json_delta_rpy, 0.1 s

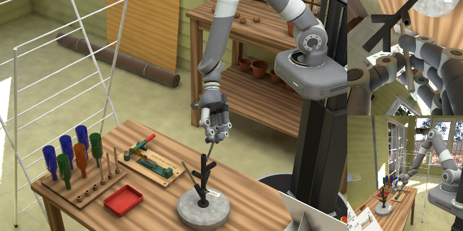R 550 154 278, 29 72 -63, -81 -16 -56, 4, tips 0 -11 176, 30 0 175, 0 16 179, -30 4 176. Base. Camera 1199 1436 1388, -29 -76 -58, -93 38 -3

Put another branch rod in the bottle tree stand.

{"arm": {"position": {"x": 1.2, "y": 4.1, "z": -6.8}, "rotation": {"roll": -0.5, "pitch": -0.6, "yaw": 1.3}, "grip": 0.00}}
